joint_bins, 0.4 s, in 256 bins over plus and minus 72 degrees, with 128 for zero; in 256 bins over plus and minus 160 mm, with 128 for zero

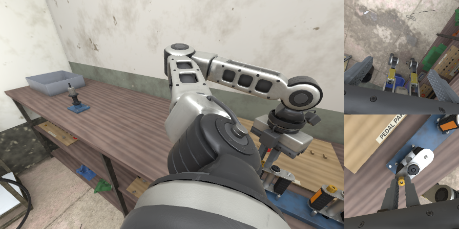R joints 117 62 64 135 80 82 -60, -120 -420 136, 0 0 -100, -66 75 0, 13. L joints 136 21 -114 76 -48 97 -131, 452 109 357, 0 0 -100, 0 -100 0, 110. Torso joints 412. Base. Head -74 32. Camera 64 -87 458, 23 -82 -52, -96 -27 0

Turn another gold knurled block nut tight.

122 130 132 127 129 131 210 18 128 128 128 128 128 128 128 255 128 128 128 128 128 128
